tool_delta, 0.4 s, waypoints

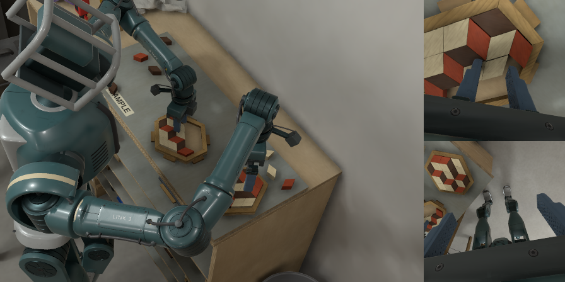R 179 1131 853, 0 100 0, -3 0 -100, 110. L 22 1474 1265, 0 100 1, 43 -1 90, 34. Base. Camera 1527, 6 77 63, 100 -8 0

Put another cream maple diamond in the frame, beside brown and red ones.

R500500500 L488502482500500498500 B500500500
